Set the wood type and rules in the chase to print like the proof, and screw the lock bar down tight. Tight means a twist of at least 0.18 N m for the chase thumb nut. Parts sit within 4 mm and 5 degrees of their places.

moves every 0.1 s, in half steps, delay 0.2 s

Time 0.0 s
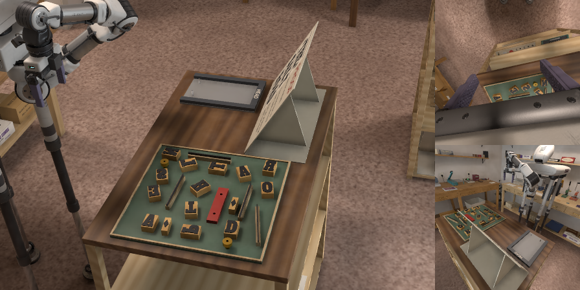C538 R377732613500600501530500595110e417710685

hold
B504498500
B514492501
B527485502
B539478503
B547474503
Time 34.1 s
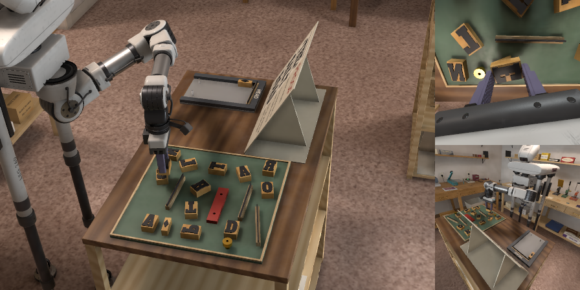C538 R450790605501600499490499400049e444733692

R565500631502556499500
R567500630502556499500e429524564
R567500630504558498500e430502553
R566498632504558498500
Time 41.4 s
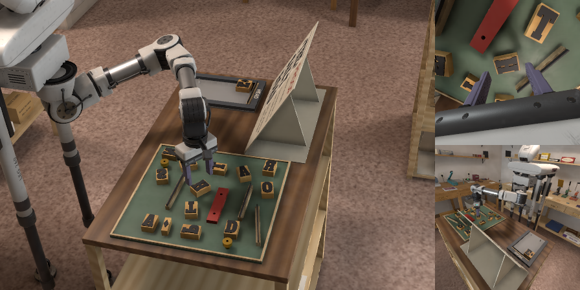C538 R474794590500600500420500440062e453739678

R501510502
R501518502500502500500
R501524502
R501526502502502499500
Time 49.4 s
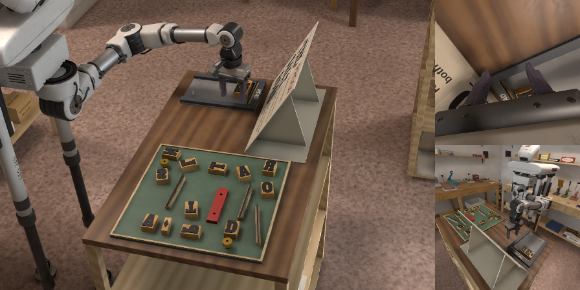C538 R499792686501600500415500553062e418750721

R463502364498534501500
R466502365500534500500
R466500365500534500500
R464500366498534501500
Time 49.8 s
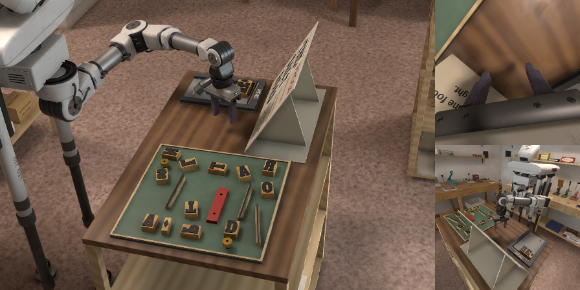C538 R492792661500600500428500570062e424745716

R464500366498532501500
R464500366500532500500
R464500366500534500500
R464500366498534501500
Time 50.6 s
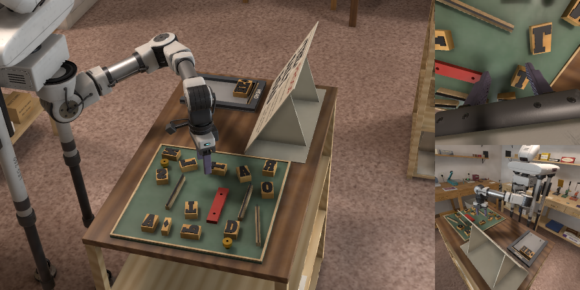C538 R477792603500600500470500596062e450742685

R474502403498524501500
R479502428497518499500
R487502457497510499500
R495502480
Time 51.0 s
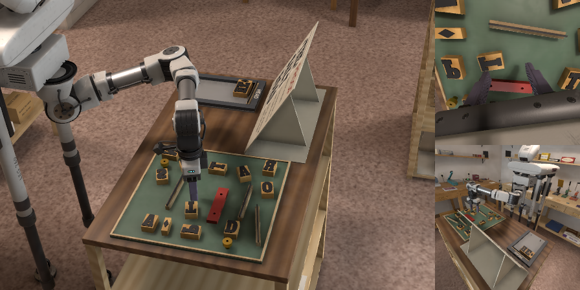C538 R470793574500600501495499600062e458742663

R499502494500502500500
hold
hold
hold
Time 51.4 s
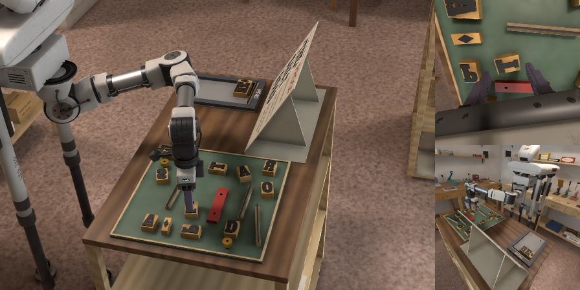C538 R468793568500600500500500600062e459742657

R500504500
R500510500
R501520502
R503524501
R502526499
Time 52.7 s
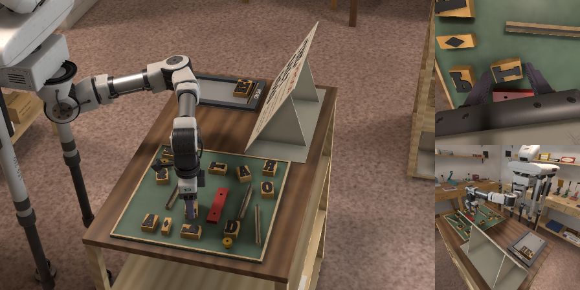C538 R469802568500600500500500600062e459746658

hold
hold
hold
hold
hold
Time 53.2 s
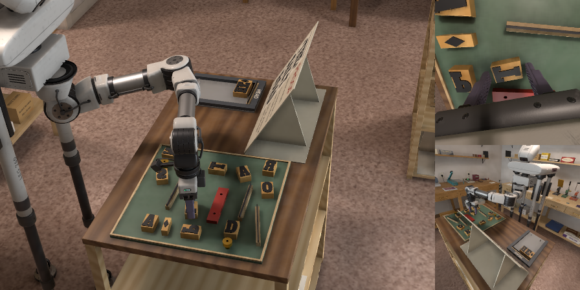C538 R469802568500600500499500600057e459746658

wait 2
R500492500
R500480500
R501466502
R501458506
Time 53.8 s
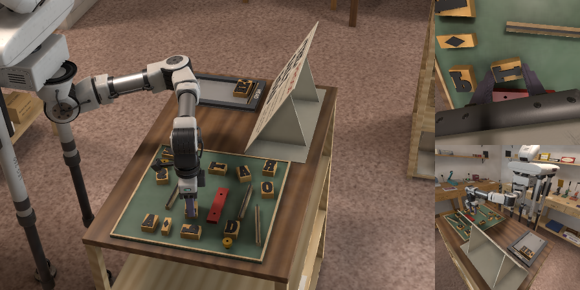C538 R469801568500600500499500600049e459746658

R504458522500494500500
R510462542500488500500
R518476572500482500500e485494564
R526488597500476500500e477502588
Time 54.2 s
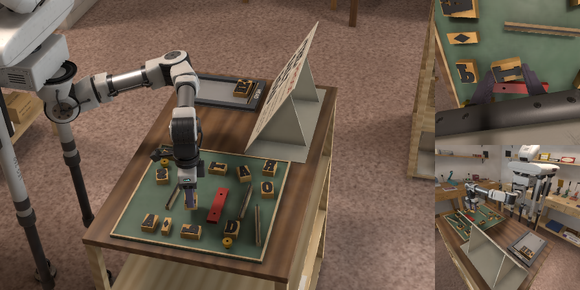C538 R469793570500600500497500600049e458742659

R532498618500470500500e468508601
R533500629501466502500e459508606
R535500632501464502500e451506603
R535500632500464500500e444502598
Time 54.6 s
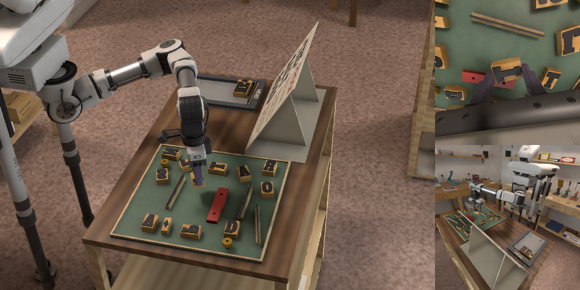C538 R474790590501600500480501598049e453741677

R535500632500466500500
R535500632502466499500
R535500632503466501500
R535500632501466502500
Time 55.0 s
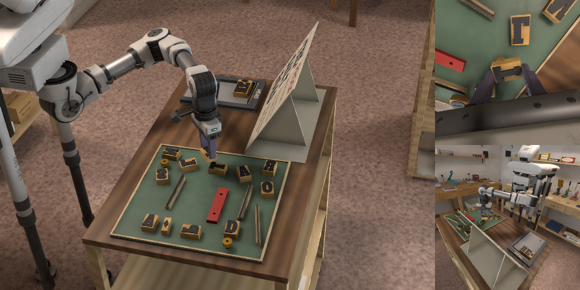C538 R481790618500600499455501589049e441743699

R535500632500464500500
R533500633502464499500
R533500633502466499500
R535502632500466500500
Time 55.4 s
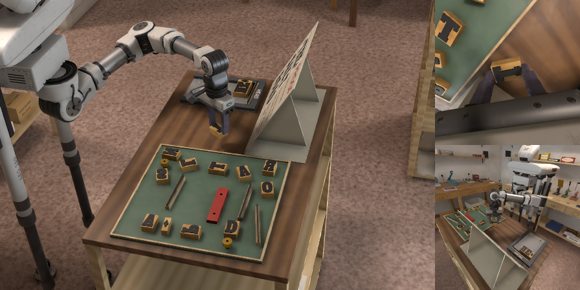C538 R489790647500600499433500575049e428744713

R535504632500464500500
R535508632502464499500
R534512626502466499500
R532514618500470500500
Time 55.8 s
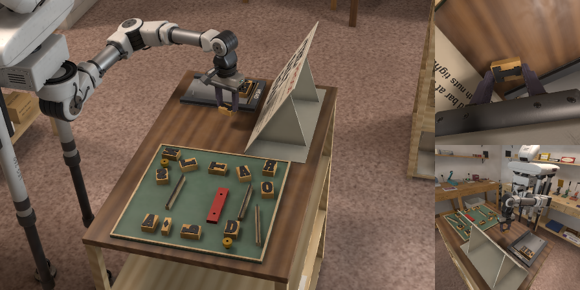C538 R496790676500600499416500555049e419745720

R526514597500476500500
R520512571502482499500
R512510541502488499500
R507508519502494499500
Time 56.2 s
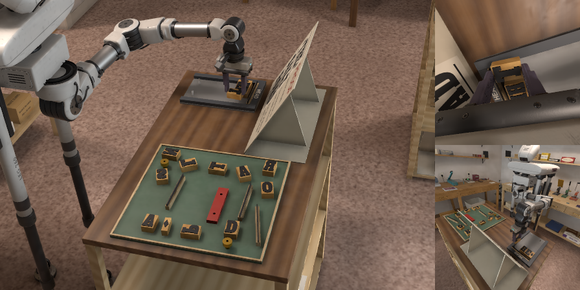C538 R502793701499600499406500535049e416746722

R503504505
hold
hold
R500502500
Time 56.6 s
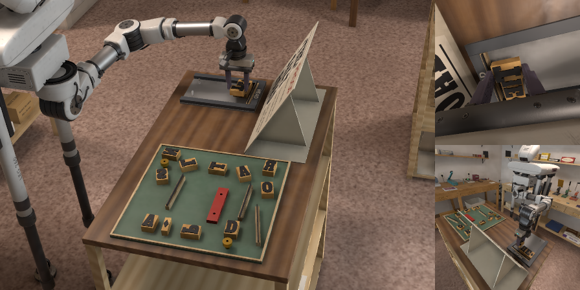C538 R504795707500600500404500529049e416747722

R502508499
R502514499
R500518500
R500520500499500498500
R500520500
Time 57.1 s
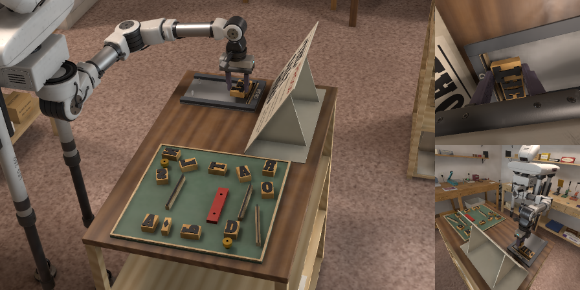C538 R504796706500600500404500529049e416747722

R499518503
R500514504
R502510504
R501506502
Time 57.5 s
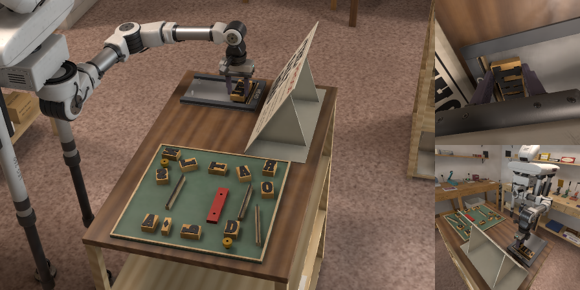C538 R504801707501600500404501529049e415750723

R500504500
R500502500
hold
hold
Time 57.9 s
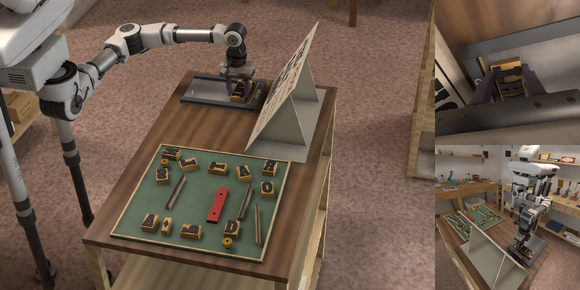C538 R504802707501600500404501529049e415751723

R500500500500500500510
R500500500500500500505
hold
hold
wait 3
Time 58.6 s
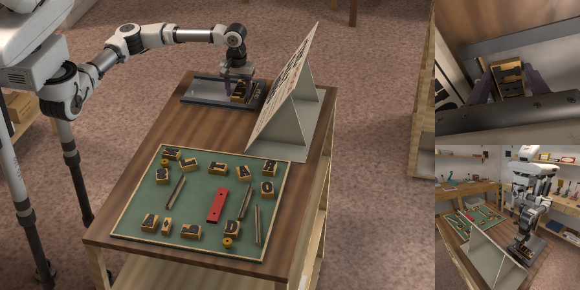C538 R504803707501600500404501529059e415751723

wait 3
R500492500
R499480498
R497468490500502500500
R491464478500506500508
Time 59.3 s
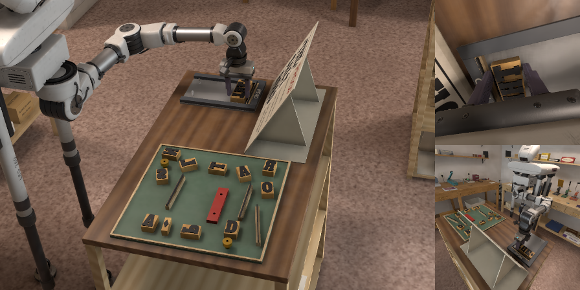C538 R504801707501600500404501529054e415750723

R481466449500514500500
R472470422501522502500
R463482395501528502500
R458494376500534500500
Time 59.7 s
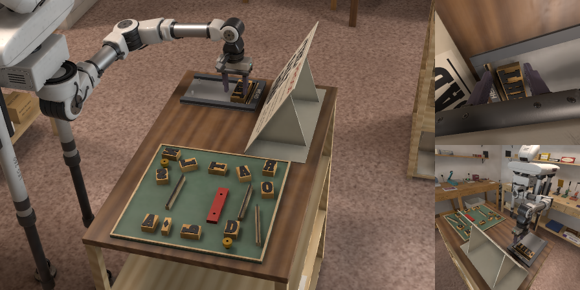C538 R501794699501600500407501536062e415747723

R453500365498536501500e516508492
R450500360498538501500
R451502357498538501500
R452502359501538502500
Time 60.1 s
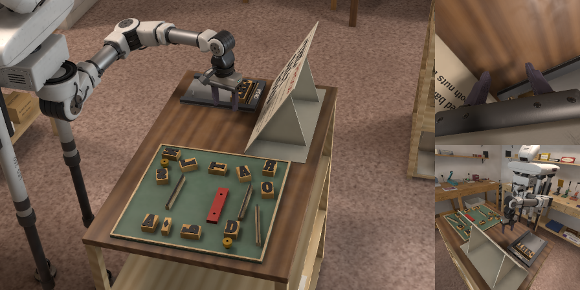C538 R492792673501600500419500558062e416745722

R450502360501538502500
R450500360498538501500
R452500359498538501500
R452500359498538501500
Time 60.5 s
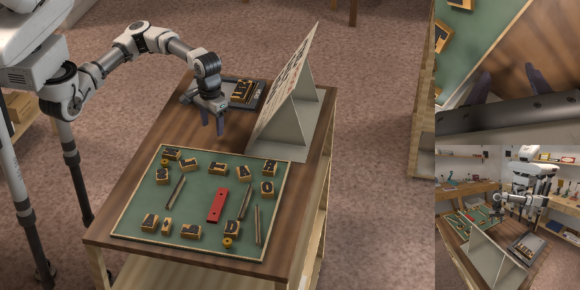C538 R481793642500600501438500579062e426745715

R452500359498538501500
R450500360500536500500
R450500360500538500500
R450500360498538501500
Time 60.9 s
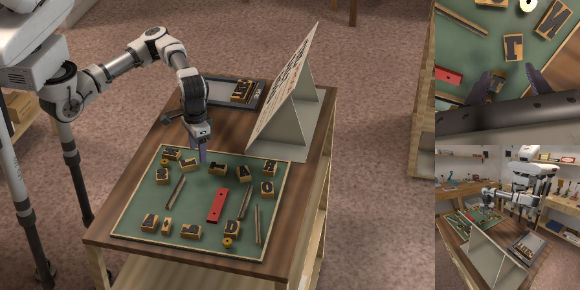C538 R471792612500600500463500593062e441743700

R451502361498538501500
R451502361500536500500
R453502367499536498500
R456502377497534499500
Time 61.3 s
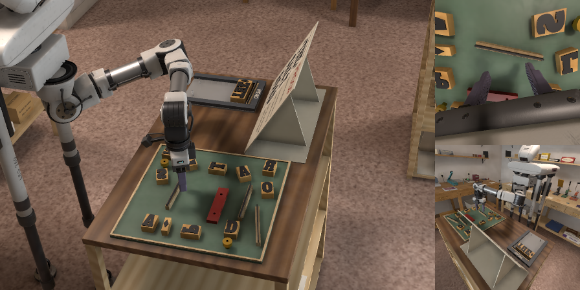C538 R461793582500600501490499600062e454741675

R465502399498528501500
R473502424498520501500
R485502456498512501500
R494502479
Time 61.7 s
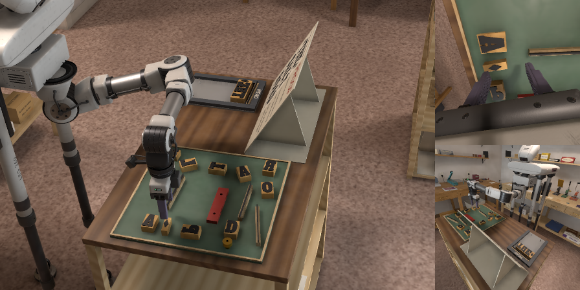C538 R452793557500600501513500599062e459741649

R499500494499502498500
hold
R500500500500500500500
hold
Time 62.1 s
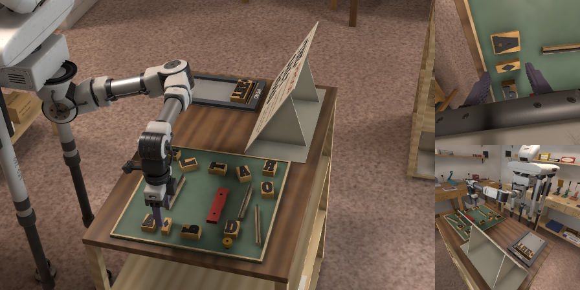C538 R451793553500600500517500598062e459741642

R500502500
R501506502
R503510501
R504518498
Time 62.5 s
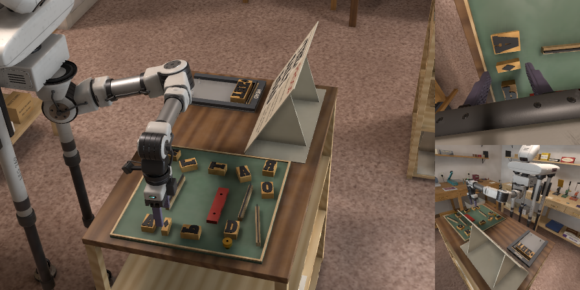C538 R451794553500600500517500599062e459741642

R504524498500498500500
R504528498
R503526501
R501520502
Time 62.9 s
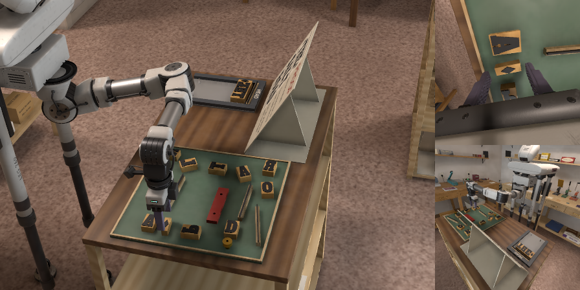C538 R451798553500600500516500599062e460743642

R500514500
hold
hold
R500500500500500500478
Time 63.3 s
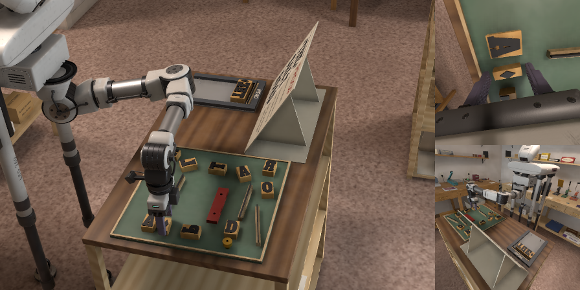C538 R452802553500600500516500599062e460745643

hold
hold
hold
hold
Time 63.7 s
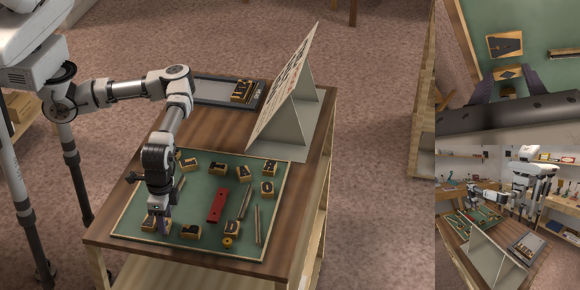C538 R452802553500600500516500599049e460745643

hold
R500490500
R500480500
R501468502
R502458508500498500500
R508456525500494500500
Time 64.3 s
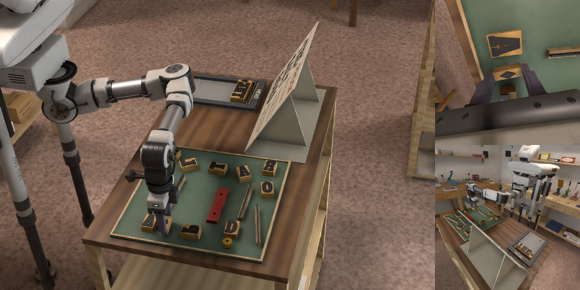C538 R452800553500600500516500599049e460744643

R515462544500488500500
R526478574501478502500
R538490602500470500500
R545496625500466500500e479508624
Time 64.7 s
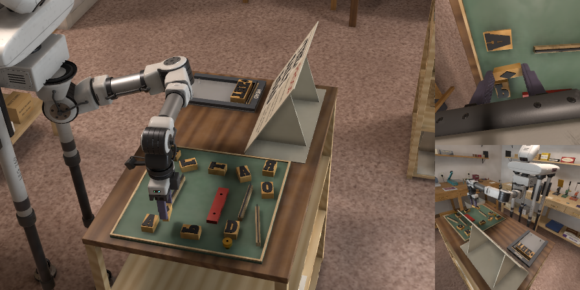C538 R453791558500600500512500599049e459740648

R547498638501462502500
R547500640501460502500
R550502640502460499500
R550502640502460499500
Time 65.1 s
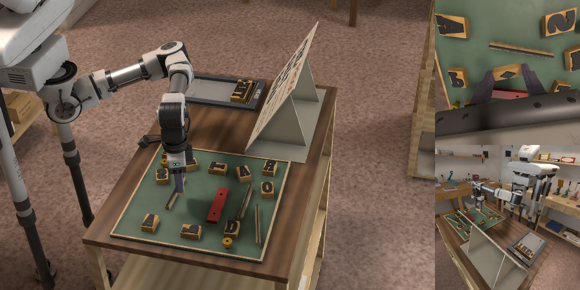C538 R462790583500600499487501599049e455740673

R548500641501460502500
R548500641501462502500
R550500640502462499500
R550500640502460499500
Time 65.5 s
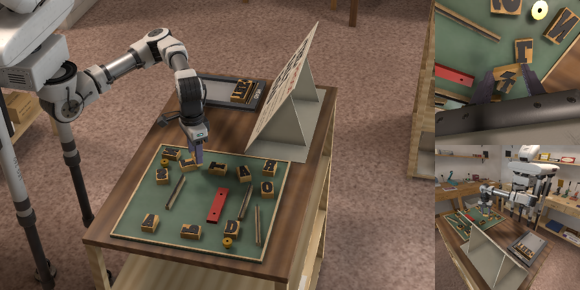C538 R472790614500600499458501591049e442742698

R548500641502460499500
R548500641500460500500
R548502641500460500500
R549504639502460499500
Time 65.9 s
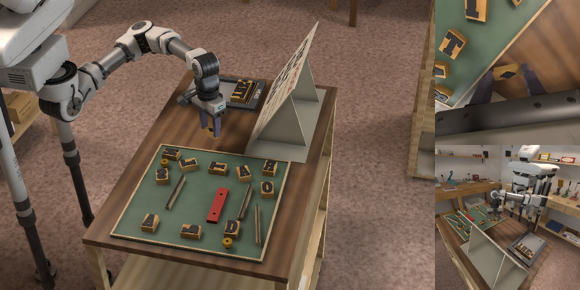C538 R481790640500600499436500577049e427744714

R549508639502462499500
R547512635502462499500
R545514625502464499500
R537514600502472499500
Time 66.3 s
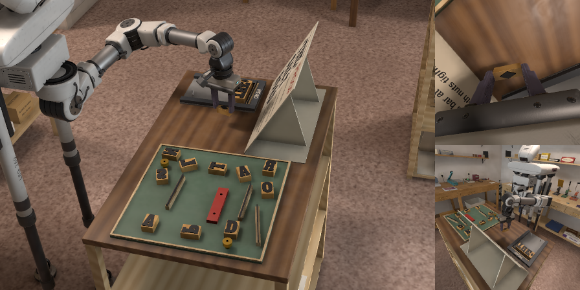C538 R493791674500600499414500552049e417745721

R526514574500480500500
R518510545502488499500
R511506521502494499500
hold
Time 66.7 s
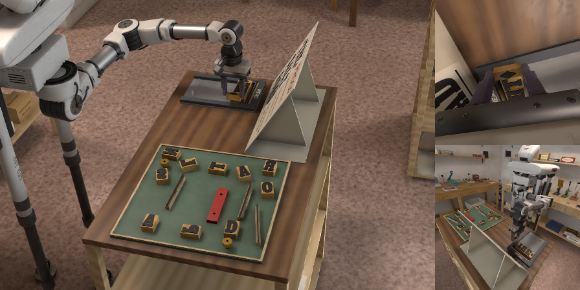C538 R500794697499600499405500532049e415747722

hold
hold
R500504500499498498500
R500510500
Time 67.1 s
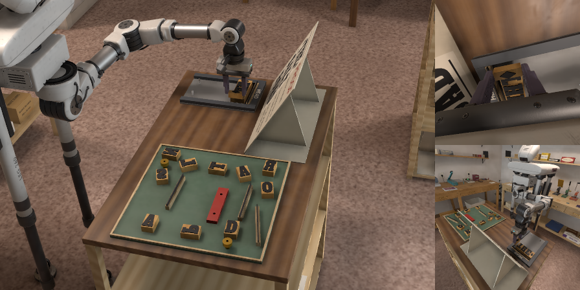C538 R502795700500600500404500530049e415747722

R498514501
R500512500
R501510502
R501506502
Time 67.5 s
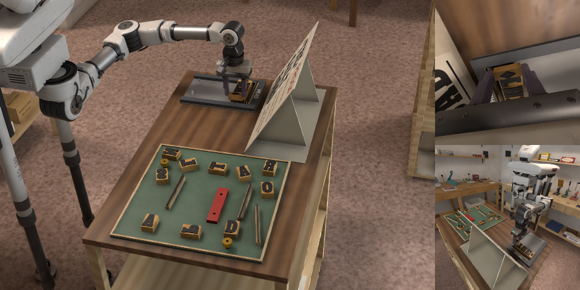C538 R502797700501600500404501529049e415748723

R501504502
R501504502
R501506502
R499508503
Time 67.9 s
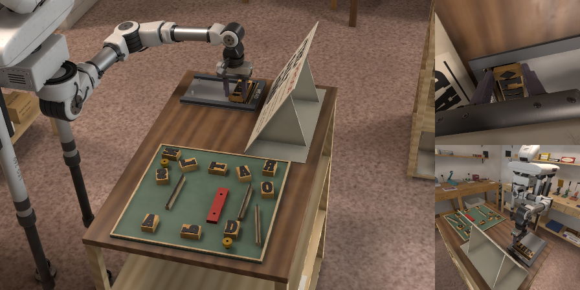C538 R502798700501600500404501529049e415749723

R498512501
R500514500
R502514499
R500512500
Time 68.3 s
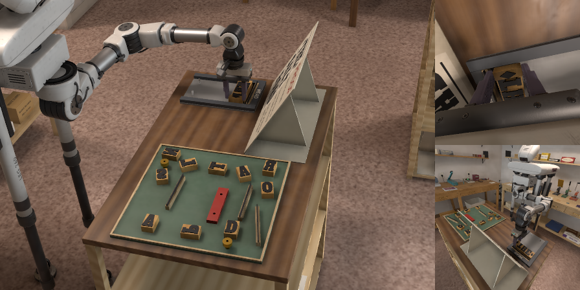C538 R502800700501600500404501529049e415749723

R500508500
R500504500
R500502500
hold
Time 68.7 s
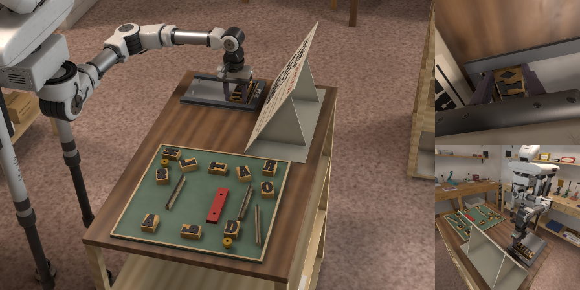C538 R502803700501600500404501529049e415751723

hold
R500502500500500500510
R500502500500500500505
hold
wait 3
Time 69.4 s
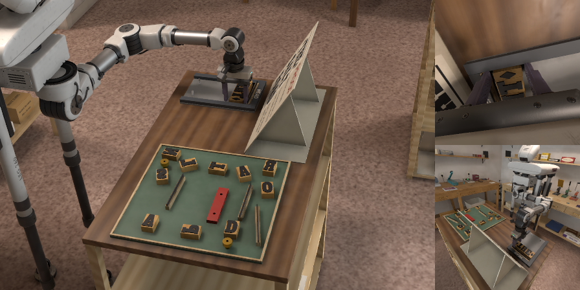C538 R502803700500600500404500529057e415751723

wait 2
R500492500
R499480498
R496468491
R493462481500500500464
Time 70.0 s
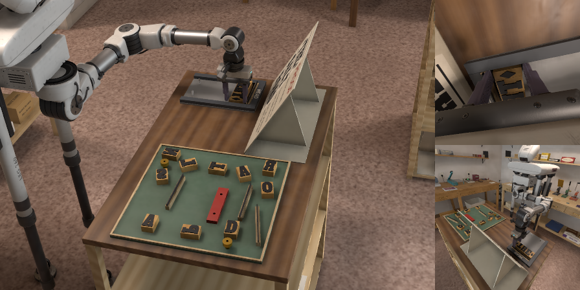C538 R502802700501600500404501529054e415751723

R484464459
R473470433
R461482408
R453492389
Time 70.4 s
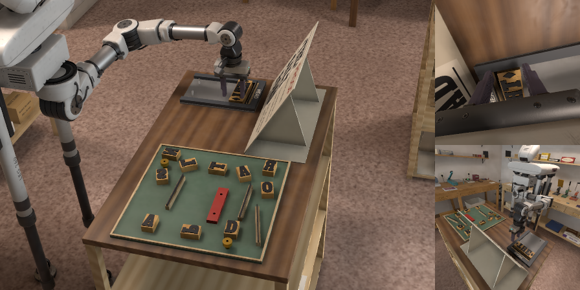C538 R499794694501600500404501529044e414747723

R450498377
R450502373e526500485
R447502372
R447502372
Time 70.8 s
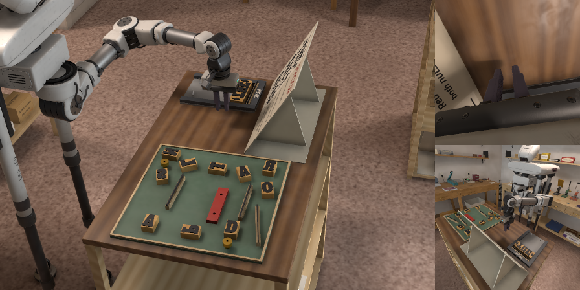C538 R489792670501600501404501529018e415744722

R447500372
R447500372499500503500
R449500371
R450502373498500501500
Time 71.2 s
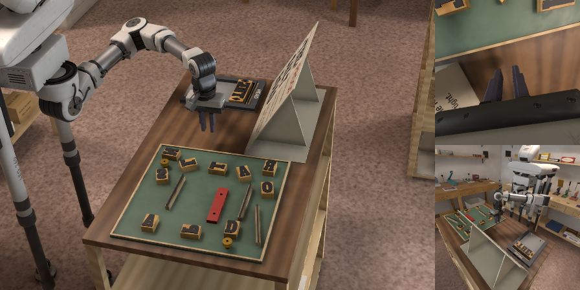C538 R480792646501600501404501529018e424742716

R448502374
R448502374
R450502377498500501500
R452502386
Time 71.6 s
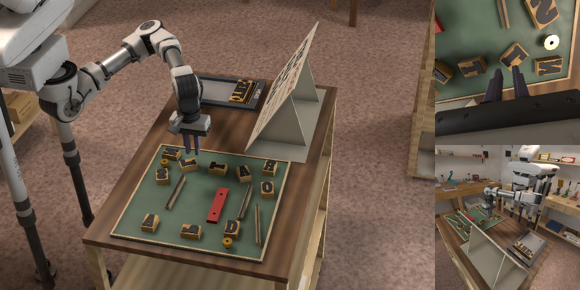C538 R467793615500600501404500528018e437738702

R461502408
R470502432
R484502459
R493502481
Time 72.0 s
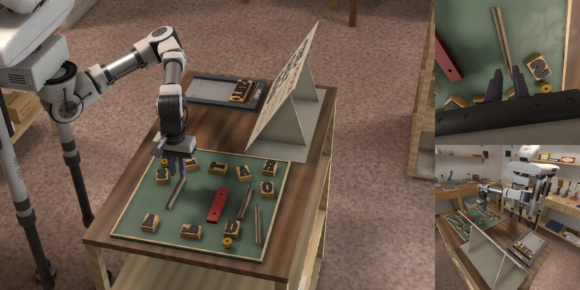C538 R458793593500600501404500528018e449735684

R499500494
hold
hold
R500500500
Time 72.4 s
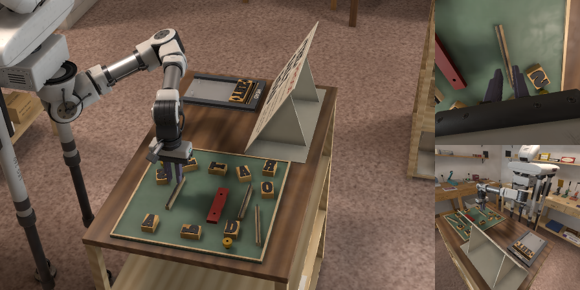C538 R456793589500600500404500528018e451735679

R500502500
R500506500
R501510502
R501518502500502500500
R501524502
R500526500
